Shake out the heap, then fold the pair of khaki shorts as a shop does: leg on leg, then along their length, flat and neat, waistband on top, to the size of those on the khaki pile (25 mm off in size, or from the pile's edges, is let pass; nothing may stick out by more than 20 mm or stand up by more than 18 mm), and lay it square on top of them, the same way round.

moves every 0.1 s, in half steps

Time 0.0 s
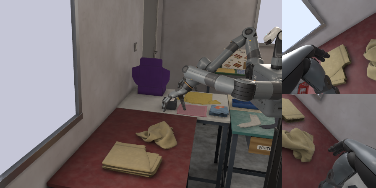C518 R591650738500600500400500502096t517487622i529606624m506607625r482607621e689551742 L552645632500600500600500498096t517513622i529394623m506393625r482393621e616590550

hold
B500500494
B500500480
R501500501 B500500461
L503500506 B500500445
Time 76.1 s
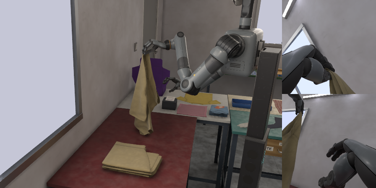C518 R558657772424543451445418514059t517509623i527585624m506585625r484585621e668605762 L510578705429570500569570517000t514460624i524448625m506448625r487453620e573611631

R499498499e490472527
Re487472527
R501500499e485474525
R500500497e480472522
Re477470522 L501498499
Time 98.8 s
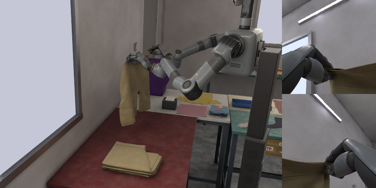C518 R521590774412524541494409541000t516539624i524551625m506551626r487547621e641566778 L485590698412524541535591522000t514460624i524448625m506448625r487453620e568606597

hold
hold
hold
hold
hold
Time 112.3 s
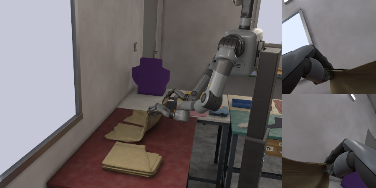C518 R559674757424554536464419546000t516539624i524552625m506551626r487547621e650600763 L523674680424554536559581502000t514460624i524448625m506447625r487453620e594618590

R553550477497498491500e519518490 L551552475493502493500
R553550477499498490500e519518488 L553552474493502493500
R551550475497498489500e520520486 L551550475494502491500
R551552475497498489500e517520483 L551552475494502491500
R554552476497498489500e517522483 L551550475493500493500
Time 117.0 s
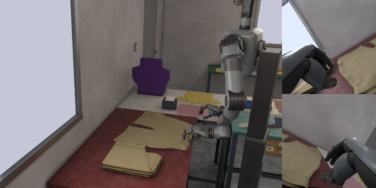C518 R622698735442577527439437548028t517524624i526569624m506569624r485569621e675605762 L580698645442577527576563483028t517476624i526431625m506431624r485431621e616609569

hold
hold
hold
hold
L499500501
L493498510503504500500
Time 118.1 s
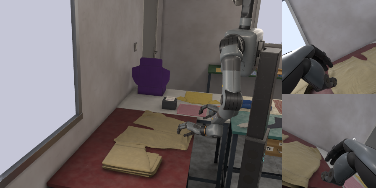C518 R622699735442577527439437548028t517524624i526569624m506569624r485569621e675605762 L572694659449572547573565479028t517476624i526431625m506431624r485431621e610609569

L452460588523544495500e450496503
L453454590520548492500e445492506
L456448590514552489500e440488507
L462446584507554487500e438484507
L463446574499554487500e433482509
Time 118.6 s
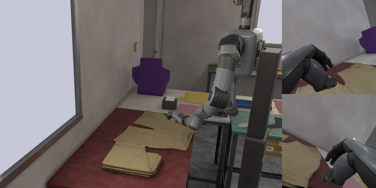C518 R622698735442577527439437548028t517524624i526569624m506569624r485569621e675605762 L561681684484566574564564457028t517476624i526431625m506431624r485431621e595607571

L463448563490552487500e432478510
L458450549479546487500e433474512
L453452535470540490500e435468510
L446452519465530492500e436464512
L436452506459520495500e442462512
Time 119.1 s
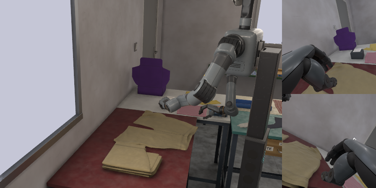C518 R622699735442577528439437548028t517524624i526569624m506569624r485569621e675605762 L550669695519580557546544423028t517476624i526431625m506431624r485431621e578600574

L428450494455510499500e446460510
L422446486455500505500e452462510
L417442480457490508500e457462511
L420440477462484509500e464464509
L424436473464480512500e469466508
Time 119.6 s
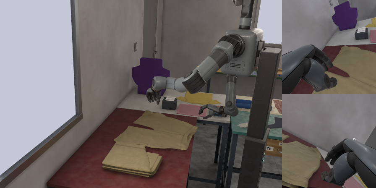C518 R622698735442577528439437548028t517524624i526569624m506569624r485569621e675605762 L528654690515597521548511413028t517476624i526431625m506431624r485431621e565589577

L430434473470478512500e473468507
L438438476477478514500e477472505
L449446479481480512500e483478505
L464458482487482510500e487482504
L473470487491488508500
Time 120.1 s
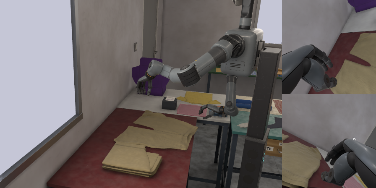C518 R622698735442577528439437548028t517524624i526569624m506569624r485569621e675605762 L512639683502600502564500423028t517476624i526431625m506431624r485431621e559582578

L486484494496494504500
L496492499
hold
hold
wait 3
L501502501
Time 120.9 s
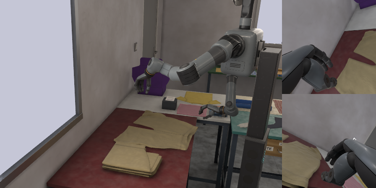C518 R622698735442577527439437548028t517524624i526569624m506569624r485569621e675605762 L510637682500600500566500425028t517476624i526431625m506431624r485431621e559581579

hold
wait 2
R499500499500498500500
R492498494497496503500
R480494488491492506500e501496504
R465490481486488505500e504492507
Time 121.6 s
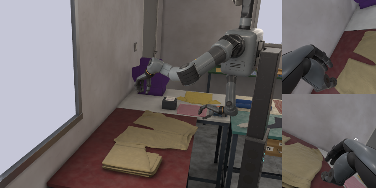C518 R620698734439576523439437548028t517524624i526569624m506569624r485569621e675605762 L510637682500600500566500425028t517476624i526431625m506431624r485431621e559581579

R454484475481482507500e505490511
R444476468477476511500e507486513
R434468461474470514500e507484513
R429460455474464514500e507482516
R429450449473460512500e510478519
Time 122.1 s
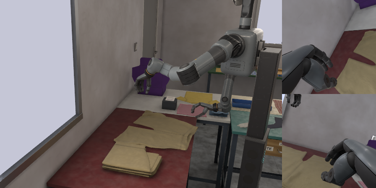C518 R604691723431572491433441545028t517524624i526569624m506569624r485569621e676601766 L510637682500600500566500425028t517476624i526431625m506431624r485431621e559581579

R432440446474454511500e511474520
R439434445479450507500e511472523
R447430448484446504500e511470523
R460430455490444501500e512468521
R472434463499446496500e512466521
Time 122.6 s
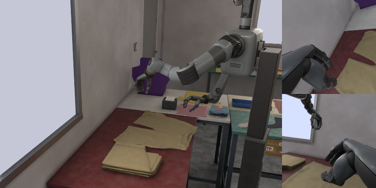C518 R588673707443564449420444521028t517524624i526569624m506569624r485569621e679594772 L510637682500600500566500425028t517476624i526431625m506431624r485431621e559581579

R483442474507448490500e512464521
R492450489517452486500e512464519
R499458504526458483500e514464517
R502466520531464481500e511464517
R505472534536472479500e510464516
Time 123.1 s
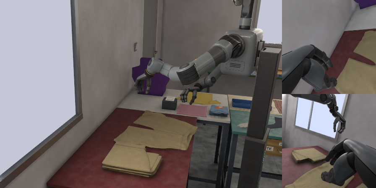C518 R588661706477580444413458475028t517524624i526569624m506569624r485569621e683584776 L510637682500600500566500425028t517476624i526431625m506431624r485431621e559581579

R503474547541482480500e510466513
R502474554543488481500e508468511
R499476562543496484500e507470510
R497474564541500488500e508472509
R497472561536502491500e508476506
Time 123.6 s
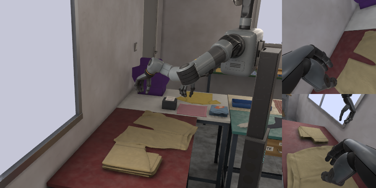C518 R588655721495597475411484457028t517524624i526569624m506569624r485569621e686576779 L510637682500600500566500425028t517476624i526431625m506431624r485431621e559581579

R499474554530504493500
R498478544526506495500
R498482532518506496500
R500488520511504497500
R500494508
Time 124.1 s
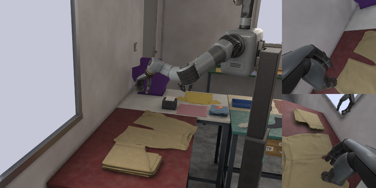C518 R588649734500600499409500459028t517524624i526569624m506569624r485569621e687572780 L510637682500600500566500425028t517476624i526431625m506431624r485431621e559581579

hold
hold
hold
B500500495
B500500483
B500500466
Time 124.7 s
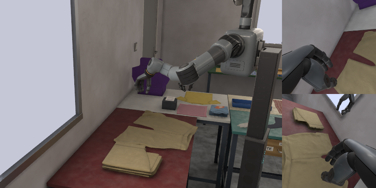C518 R589649735500600500408500460028t517524624i526569624m506569624r485569621e689571780 L510637683500600500565500424028t517476624i526431625m506431624r485431621e558581580

R503500503 L501498504 B500500450
L504498507 B500500439
B500500433
R503500503501500501500 B500500430
B500500430
